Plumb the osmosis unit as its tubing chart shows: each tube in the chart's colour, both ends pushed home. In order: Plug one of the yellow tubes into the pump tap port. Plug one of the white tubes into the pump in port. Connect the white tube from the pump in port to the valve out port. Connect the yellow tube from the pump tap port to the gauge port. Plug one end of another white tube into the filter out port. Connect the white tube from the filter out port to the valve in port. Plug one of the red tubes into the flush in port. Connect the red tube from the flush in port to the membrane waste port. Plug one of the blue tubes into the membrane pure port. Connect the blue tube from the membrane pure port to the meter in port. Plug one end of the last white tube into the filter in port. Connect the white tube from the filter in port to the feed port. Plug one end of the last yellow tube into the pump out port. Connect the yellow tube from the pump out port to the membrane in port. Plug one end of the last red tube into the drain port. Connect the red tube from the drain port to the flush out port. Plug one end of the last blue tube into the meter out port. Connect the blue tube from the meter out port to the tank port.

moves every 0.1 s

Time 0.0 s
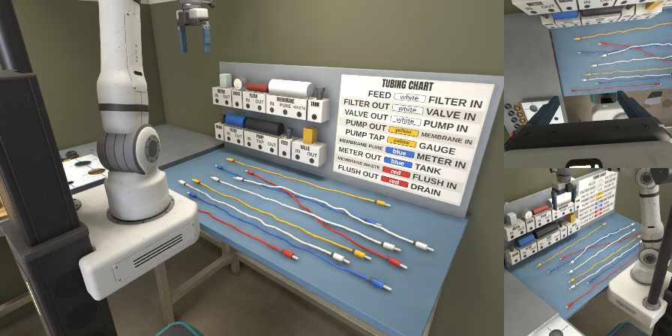C524 R453512530500600499576499435110e433459440

hold
R500501500
R500505500e500505500
R500510500e500510500
R500514500e500515500
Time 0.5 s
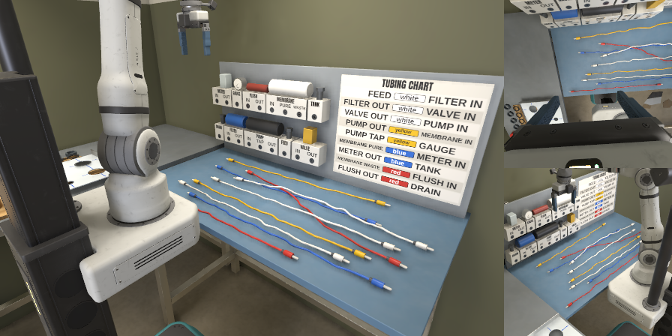C524 R453514530500600499576499435110e433462440

R500518500e500518500
R500522500e500520500
R500525500e500520500
R500522500e500520500
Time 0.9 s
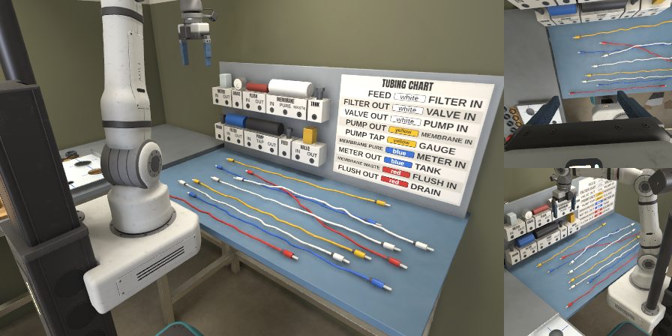C524 R453524530500600499576499435110e433470440

R500521500e500520500
R500519500e500520500
R500519500e500520500
R500520500e500520500
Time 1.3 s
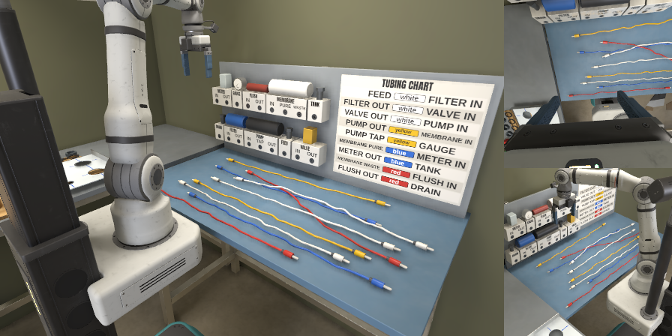C524 R453532530500600499576499435110e433478440

R500520500e500520500
R500519500e500520500
R500520499e500520500
R500520499e500520500
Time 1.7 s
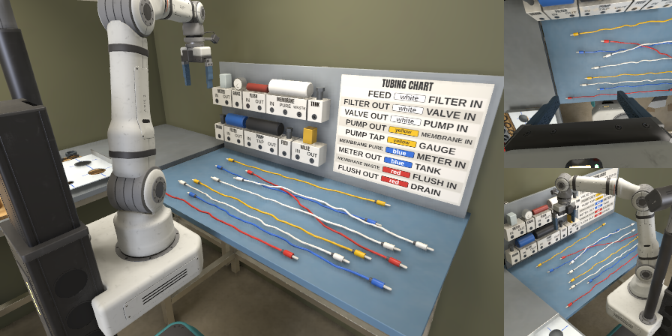C524 R453541530500600499576499435110e433487440

R500519500e500520500
R500520500e500520500
R500520500e500520500
R500520500e500520500
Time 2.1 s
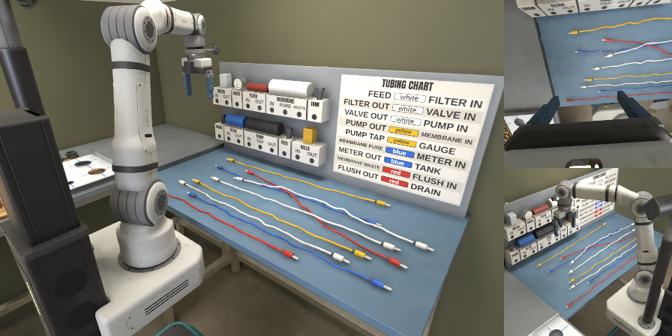C524 R453550530500600499576499435110e433496440

R500519500e500520500
R500519500e500520500
R500519500e500520500
R500520500e500520500
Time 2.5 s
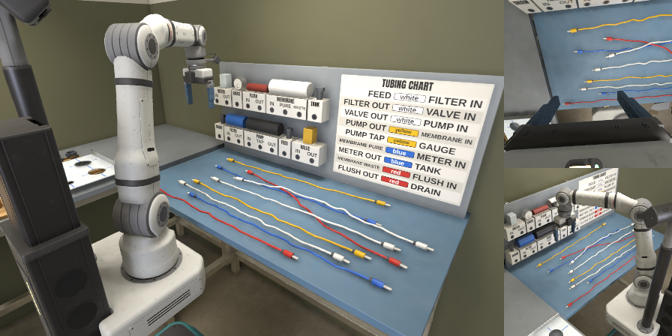C524 R453559530500600499576499435110e433505440

R499520500e500520500
R499520500e500520500
R500519500e500520500
R501518500e500520500
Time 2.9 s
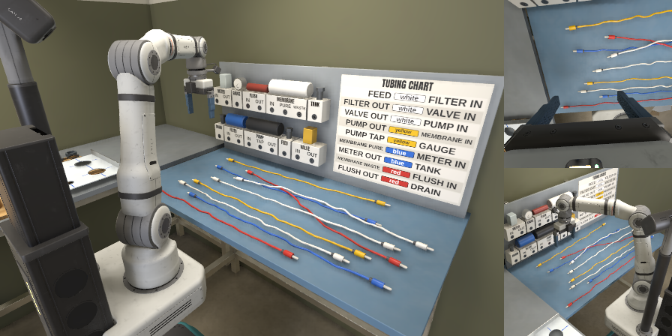C524 R453567530500600499576499435110e433513440

R500516500e500520500
R500513500e500519500
R500508500e500512500
hold
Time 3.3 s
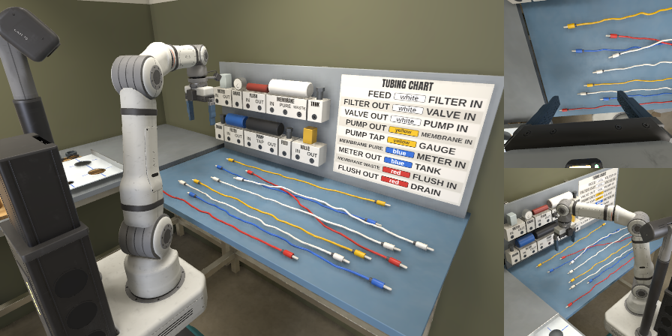C524 R453573530500600499576499435110e433521440

hold
hold
hold
R500501500500500500460
R502503502501498499460
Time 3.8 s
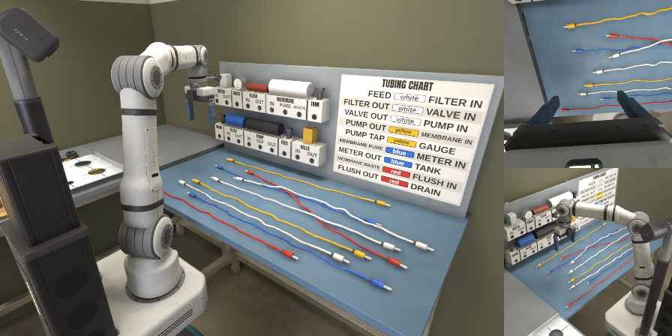C524 R453573530500600499576499435110e433521440

R504506506502494498460
R508511510504490497500
R512516514505487496460
R515520518507483495460
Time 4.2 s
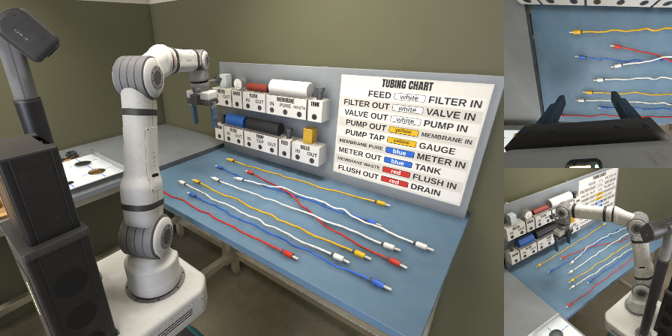C524 R456578534504600505584499446082e433521441

R517523521509479495460
R519526520511478496460
R521528519511478496466
R520528518511478497500
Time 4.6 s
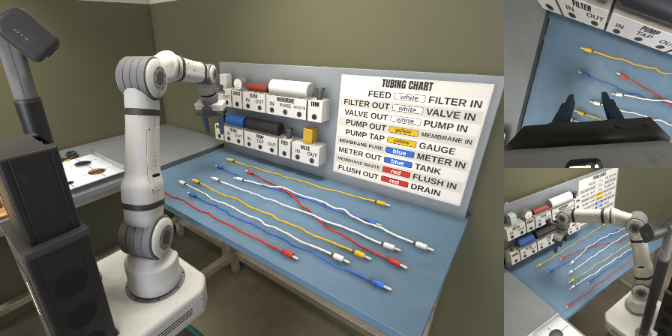C524 R464589543506598521597500475046e435521442

R519528519511478498500
R518527522512478499500
R515526525512477499500
R513525527512477500500
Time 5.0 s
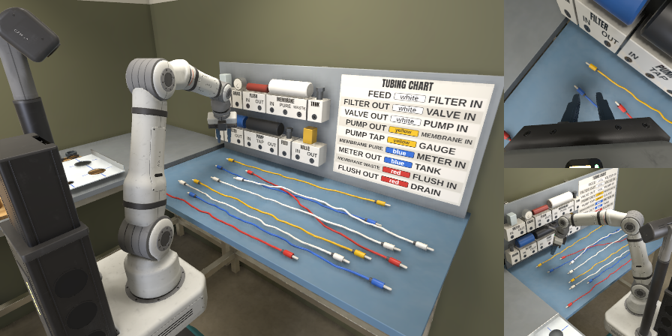C524 R471601552497593537600500509030e440523447

R512524529511478502500
R511525529510479503500
R508527527510480503500
R505527523509482503500
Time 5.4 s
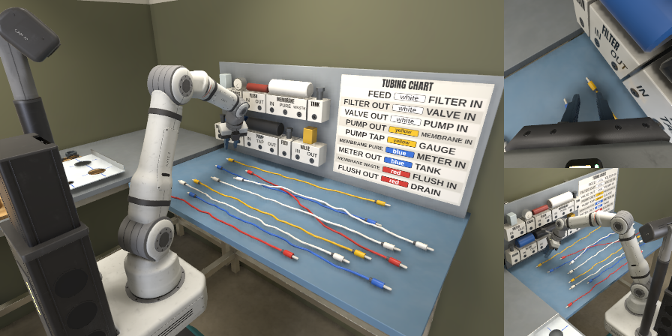C524 R475612565479586547592500540030e448529459

R503526518507484503500
R500522512506488503500
R498518507504492502500
R498511503502496501500
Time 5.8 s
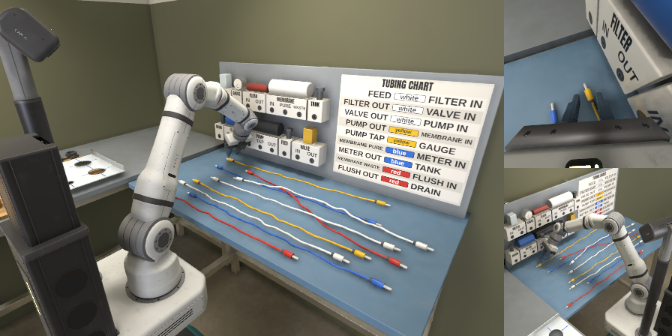C524 R476622570467580549582500557030e455535468

R499506502501498501500
hold
hold
hold
hold
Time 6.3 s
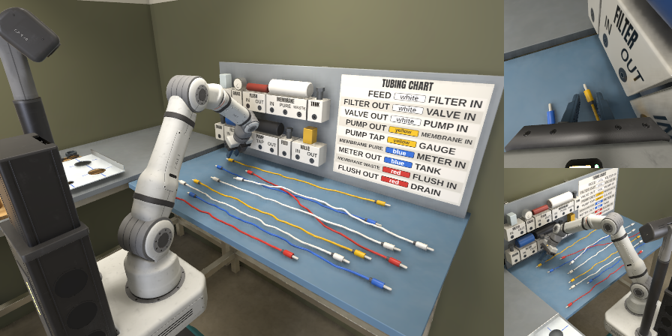C524 R475623571465580549581500558030e456536469

hold
R499503502500497500500
R498507503500494500500
R498511504499494500500
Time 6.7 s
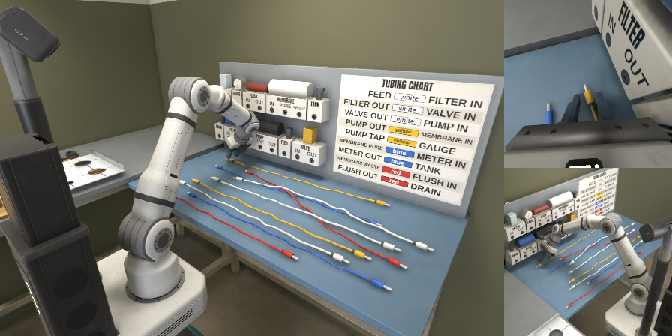C524 R475625572463580548579500562030e456537471

R498513503500495500500
R499511502500497500500
R500508500
R500503499
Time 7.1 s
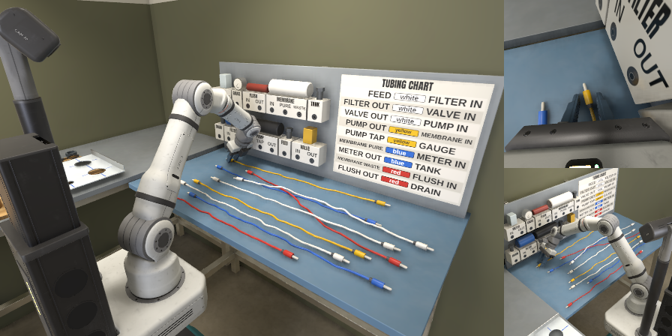C524 R475629573461580545576500565030e458540474

R500501499
R500500500
hold
R500500500500500500470
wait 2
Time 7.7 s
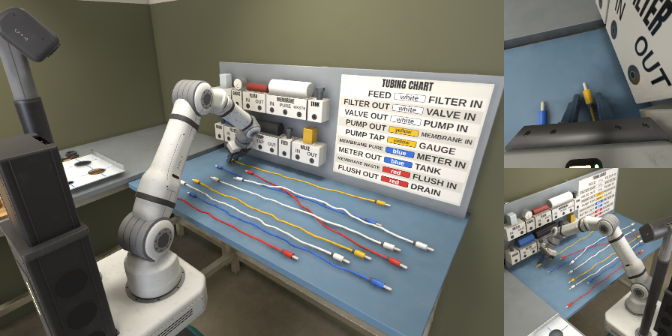C524 R475630573461580545576500565025e458540474

hold
hold
hold
R499499500
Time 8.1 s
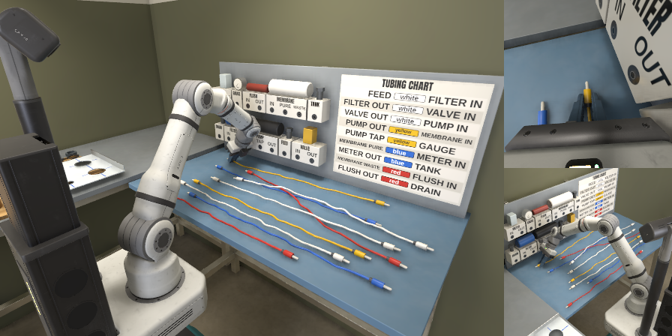C524 R475630573461580545576500565013e458540474

R499496499
R498492497500501500500
R498486495500503500500
R498481494500506500500
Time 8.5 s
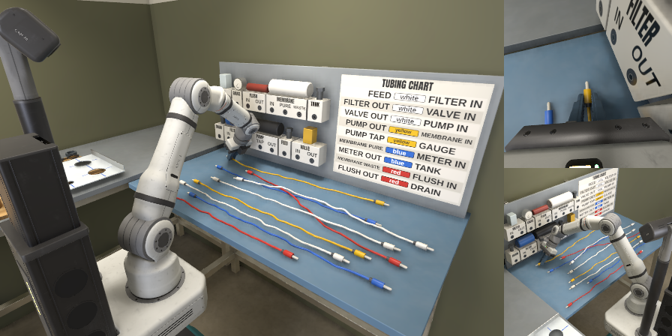C524 R474625571462580547578500563013e457538472

R501477492500510500500
R504475490500513500500
R508473488500518500500
R510472488500522500500
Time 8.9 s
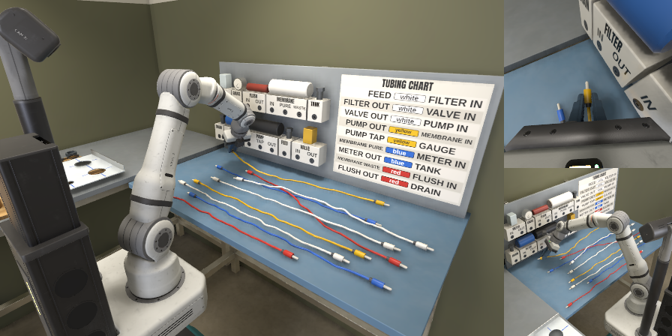C524 R476614567474580554590500543013e452531462

R511471488500524500500
R510472488500524500500
R510474487500525500500
R510477485500525499500
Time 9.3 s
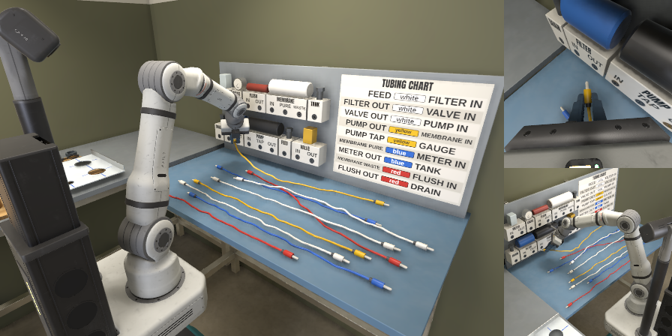C524 R481603561495580560600500507013e444525450

R512485484500525500500
R514494483500525500500
R517503481500525500500
R518508480500525500500
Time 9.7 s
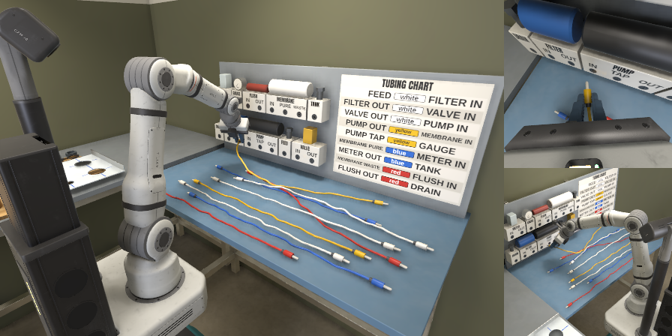C524 R488601553518580557596500470013e440522442

R519512483500524500500
R519514489500522500500
R518515495500519501500
R516514501500516501500
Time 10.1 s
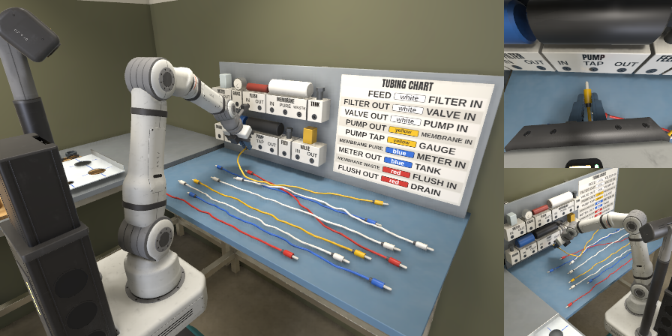C524 R496607550534580549582500443013e440522443

R513512505500512500500
R509509507500507500500
R506505506500504500500
R503502503
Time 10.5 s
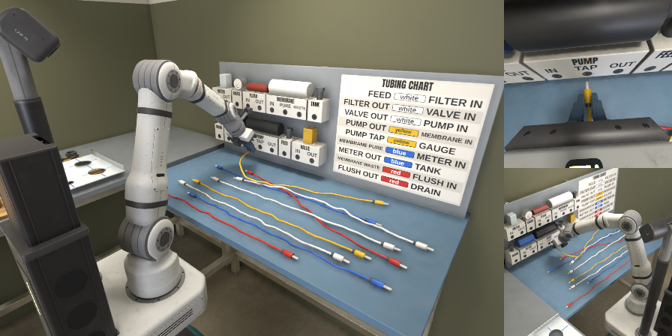C524 R499611552539580545576500435013e442524449

hold
hold
hold
hold
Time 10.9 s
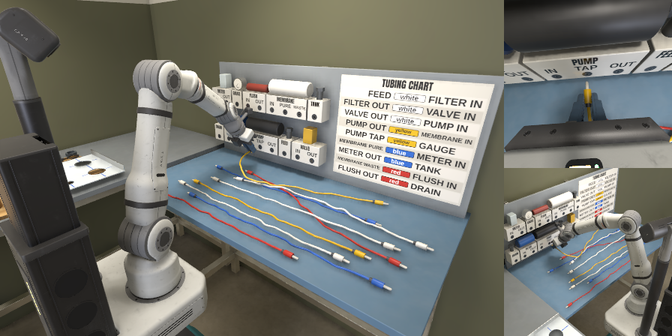C524 R499611552539580545576500435013e442524449

R501500500
R503499501
R504499502
R504499503
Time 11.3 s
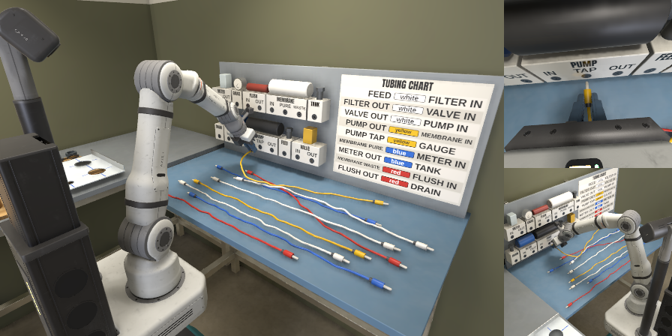C524 R501611553539580545576500435013e442524450

R504499504
R504500504
R504500504
R504500504
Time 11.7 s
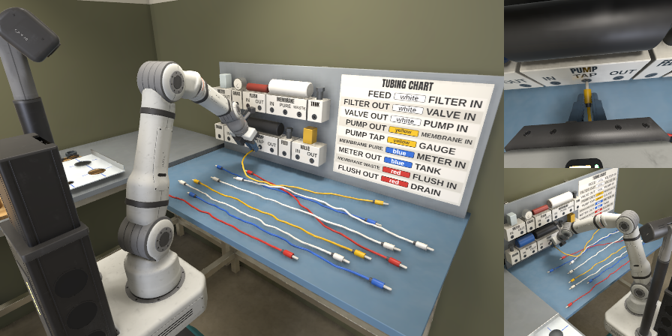C524 R502611555539580545576500435013e443525451

R504500504
R503500504
R504499504
R505500505
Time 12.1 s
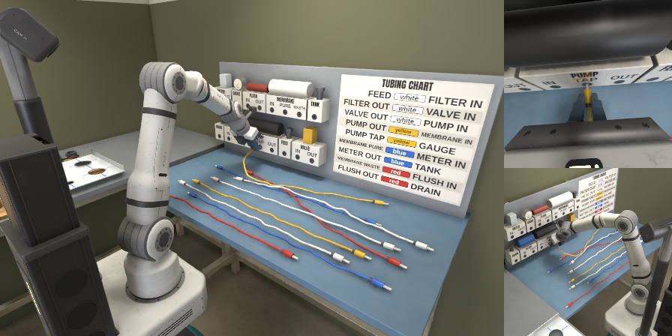C524 R504611556539580545576500435013e444526453

R505500505
R505500505
R505500505
R506500506
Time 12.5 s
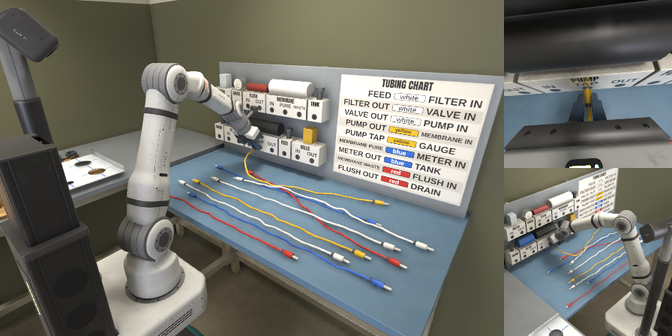C524 R505610558539581545576500435013e445526455

R507500507
R507500508501501499500
R501500500500500500500
R501500500501500499500
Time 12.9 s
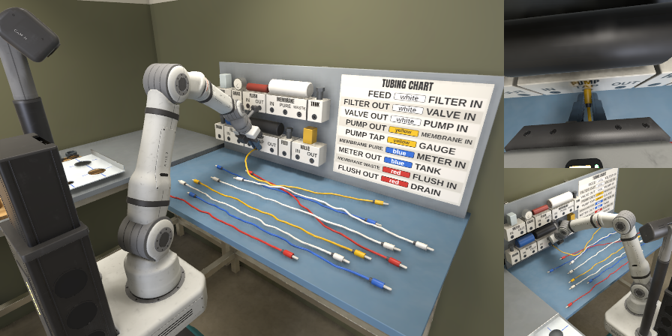C524 R505610558539581544576500435013e446527455

hold
hold
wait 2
R500500500
R500500499
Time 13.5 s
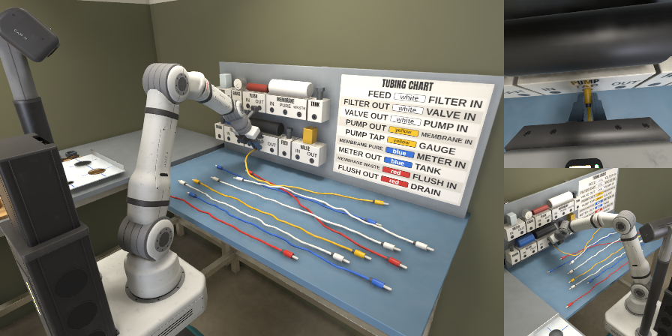C524 R505610558539580545576500435013e445527455

hold
R500500499501500500500
hold
hold
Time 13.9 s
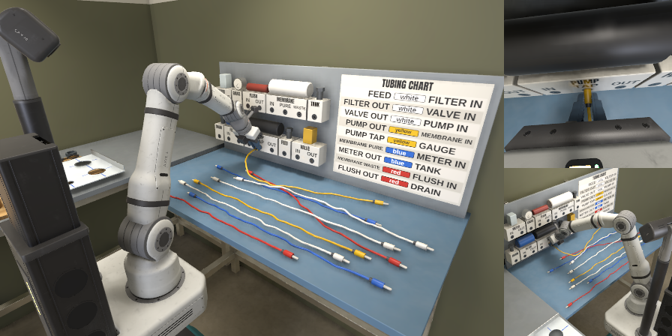C524 R505611558539580546576500435013e445526455

R500500499499500500514
R500500499499500500509
hold
hold
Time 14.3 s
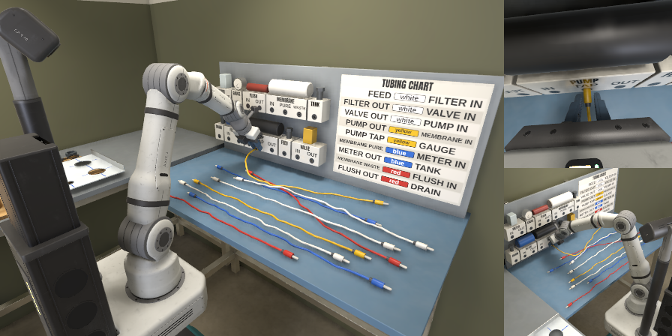C524 R505611558539580545576500435022e445527455

R499498500
R496494496
R493490492501498500500
R488486487500496500500
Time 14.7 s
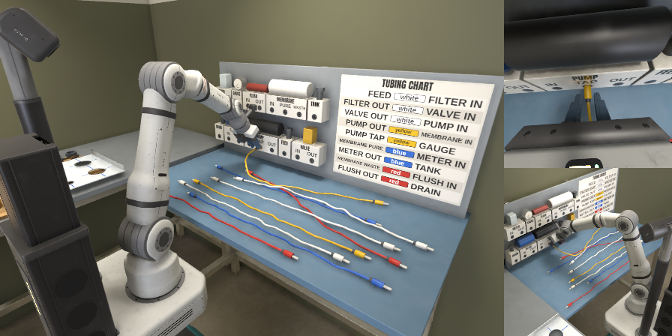C524 R503608556538580546577500436022e444525452

R484483482500495500500
R479482480500492500500
R476483479500489500500
R472486481500485500500
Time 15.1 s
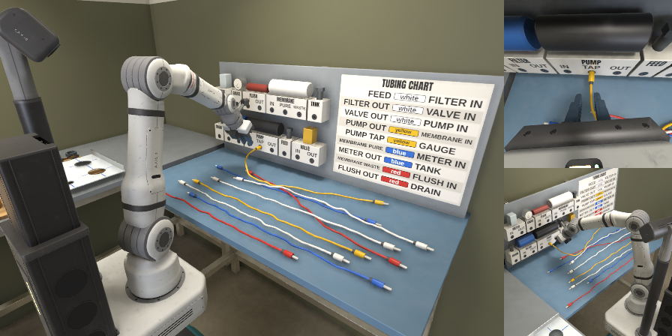C524 R495601548533580550584500445022e438521440

R469488484500482500500
R467491490499479500500
R467493495499476500500
R469497497500475500500
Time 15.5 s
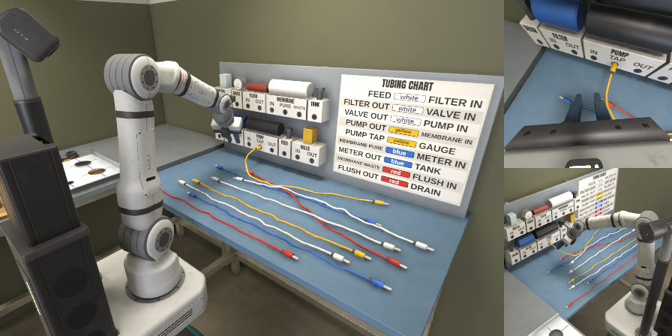C524 R479597543514580559598499478022e434519430

R472500496500475500500
R477506493499475500500
R482510488499474500500
R487515482499474500500
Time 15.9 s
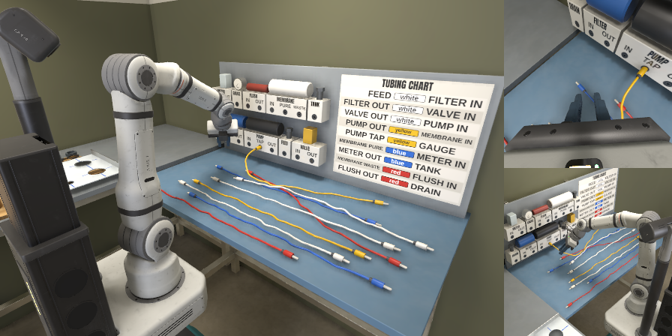C524 R470600539491580559599499516022e433519428

R491518478500474500500
R494519475500475501500
R495519473500475500500
R494521474499475500500
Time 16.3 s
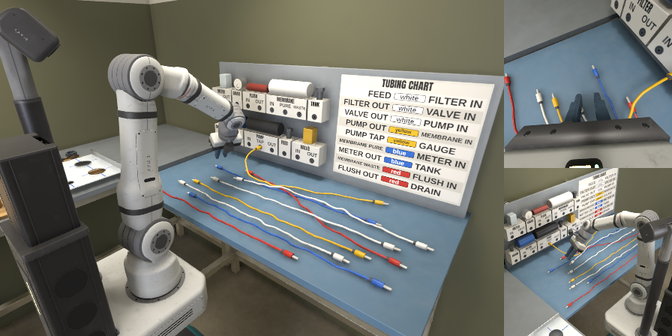C524 R467608527469580552586500551022e436519430

R494522477499476500500
R494524484499479500500
R494524490500483500500
R495522496500488500500
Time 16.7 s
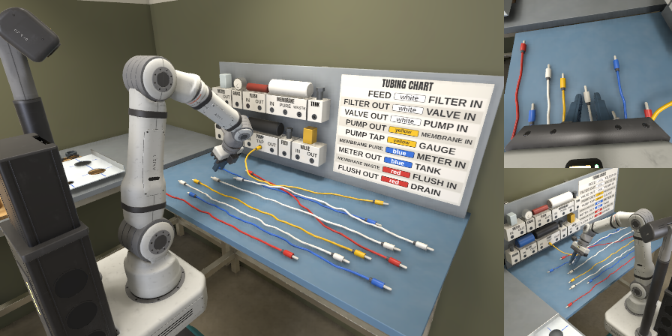C524 R465618521456580541568500574022e441521436

R496517499500491500500
R497510501
R499506501500498500500
hold
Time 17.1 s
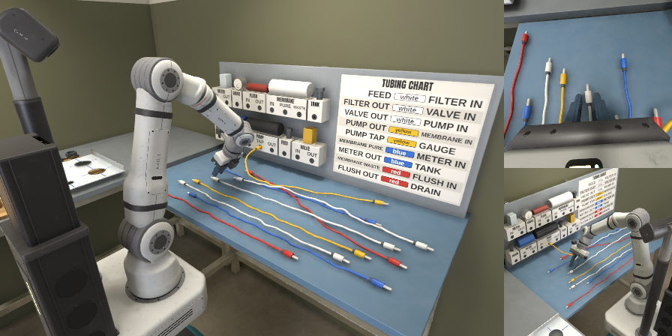C524 R464622522453580538563500578022e444522440

hold
hold
R498504501499499499500
R497509502499498499500
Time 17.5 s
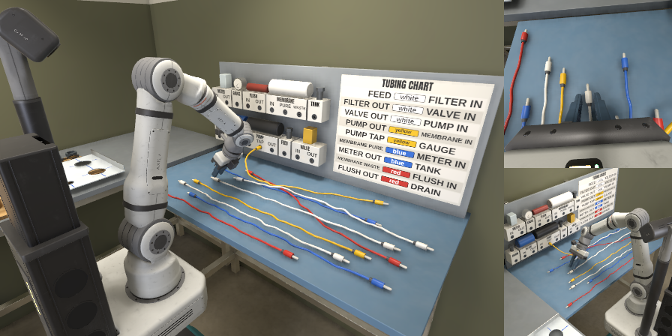C524 R463624522453580537562500579022e445522440

R498513502500498500500
R499514501
R499512500500499500500
R499508499
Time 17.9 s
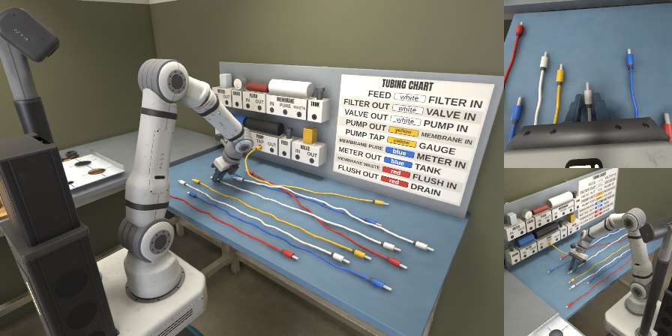C524 R463629522452580536560500580022e447523444

R500504500
hold
R500500500
hold
R500500500500500500478
hold
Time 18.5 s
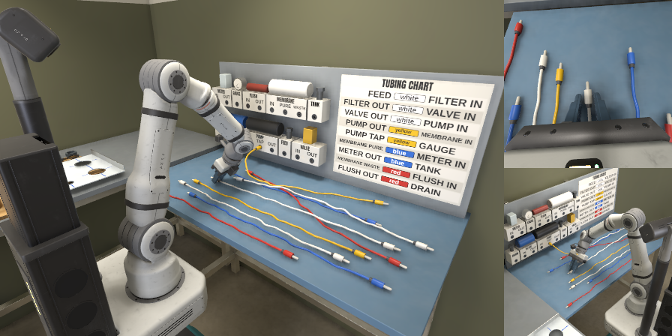C524 R463630522452580536560500580022e447524444

hold
R500499499
hold
R501496499500501500500
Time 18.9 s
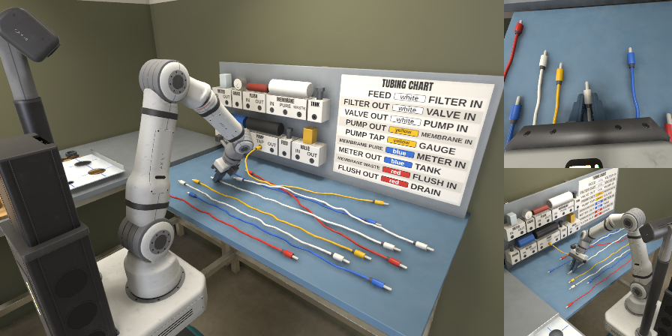C524 R463630522452580536560500580013e447523444

R502491499
R503484499500503500500
R503479500500506500500
R501474504500510500500
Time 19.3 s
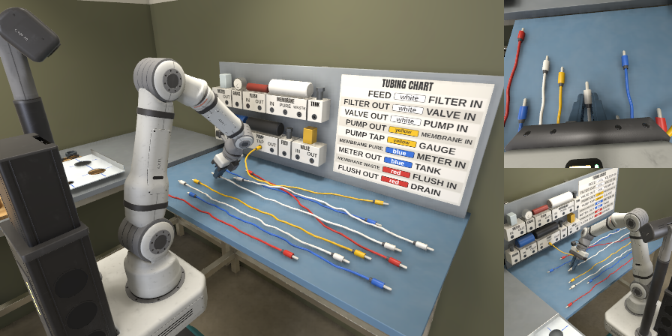C524 R464623522454580538564500577013e445522440

R499470509500515500500
R496467515501519500500
R494466519501522500500
R492466521501524500500
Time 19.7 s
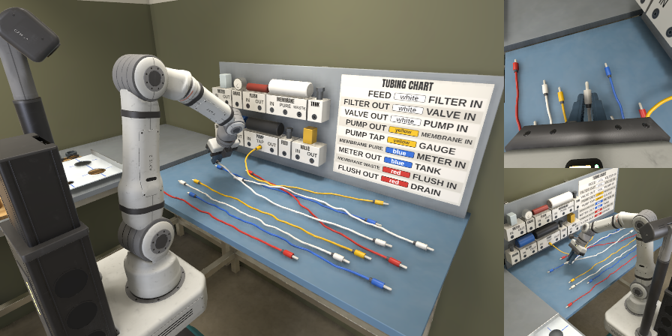C524 R462610528466580549583500556013e436519431

R492466522501525500500
R496469522500525500500
R502474523500525500500
R510482523501525500500
